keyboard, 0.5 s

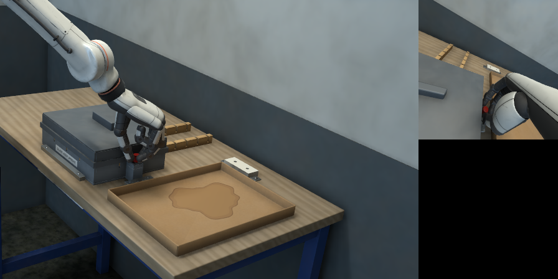R -112 615 1365, -2 100 7, 94 -1 35, 8, tips 18 49 175, 35 86 178, 8 73 173, -14 61 80, -31 59 72. Base. Camera 690, 4 38 93, 99 -12 0

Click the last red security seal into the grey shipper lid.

> r18 w1 x1 index 0 -1 0
